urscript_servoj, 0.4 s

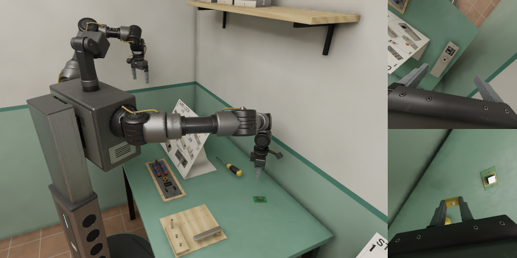R joints 95 47 -121 68 -65 13 -6, 568 -505 63, 0 0 -100, -87 -49 0, 29. L joints 138 31 -134 93 -74 39 141, 537 334 365, 0 0 -100, 0 100 0, 110. Torso joints 742. Base. Camera -412 -959 874, 65 59 -48, 67 -74 1
servoj([1.6563, 0.8290, -2.1143, 1.1894, -1.1378, 0.2243, -0.1129]) # right
rq_move(188) # right
servoj([2.4118, 0.5463, -2.3331, 1.6160, -1.2989, 0.6796, 2.4589]) # left
rq_move(0) # left
set_torso([0.742])
set_base([0.000, 0.000, 0.0000])

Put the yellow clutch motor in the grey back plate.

servoj([1.7167, 0.8384, -2.1062, 1.2116, -1.2023, 0.2374, -0.1163]) # right
rq_move(254) # right
